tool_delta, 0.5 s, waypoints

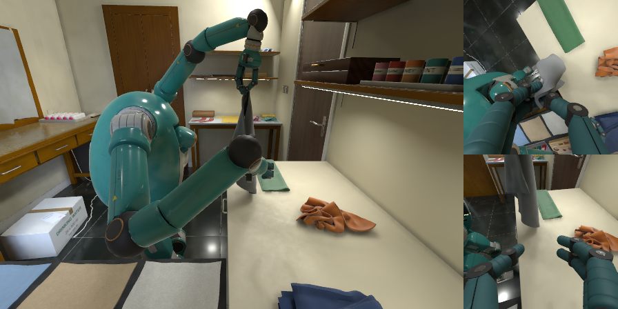R 72 287 597, 18 58 79, 98 -7 -17, 51, tips 0 -35 145, 12 34 146, -12 33 146. L 51 58 871, -14 97 17, 82 21 -53, 0, tips 0 4 145, 12 -5 147, -12 -1 145. Base. Camera 1347, 0 36 93, 100 -1 0

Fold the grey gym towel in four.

R500500500500500500499t500500500i500500500m500500500 L506510504494508525500t500472481i500525486m500519489 B500500500
